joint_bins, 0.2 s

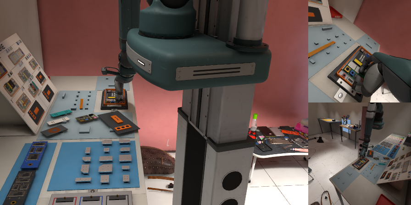R joints 90 67 115 -36 13, 84 -463 18, 14 3 -99, -18 -98 -6, 6, tips 18 31 106, 18 61 108, 7 43 65. Torso joints 803. Base. Camera 355 767 527, -31 -87 -38, -95 32 3

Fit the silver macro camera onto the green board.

131 125 129 124 125 18 128 128 128 128 129 128 128 128 132 128 128 128 128
